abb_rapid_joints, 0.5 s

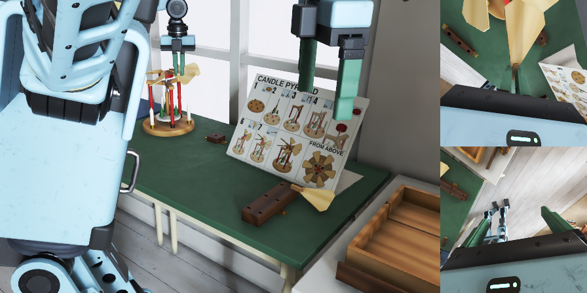R joints -1 126 36 118 -53 87 -137, 352 -320 456, 0 0 -100, 0 -100 0, 110. L joints 65 118 -63 118 103 -74 81, 233 568 277, 0 -2 -100, 98 -20 0, 9. Torso joints 487. Base. Camera 129 -806 613, 16 90 -41, 98 -18 0
T_ROB_R: MoveAbsJ [-1.1,125.7,35.8,117.6,-52.7,87.0,-137.1], vmax, fine, tool0;
T_ROB_R: g_MoveTo 110.0;
T_ROB_L: MoveAbsJ [64.7,118.3,-62.7,118.2,103.1,-73.7,80.6], vmax, fine, tool0;
T_ROB_L: g_MoveTo 8.8;
Set_torso [486.8];
Set_base [0.0,0.0,0.0];

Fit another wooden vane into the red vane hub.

T_ROB_R: MoveAbsJ [-1.1,125.7,35.9,117.6,-52.6,87.0,-137.1], vmax, fine, tool0;
T_ROB_L: MoveAbsJ [63.8,119.6,-64.6,93.1,109.2,-77.9,85.8], vmax, fine, tool0;
T_ROB_L: g_MoveTo 0.0;
Set_base [0.0,0.1,0.0];
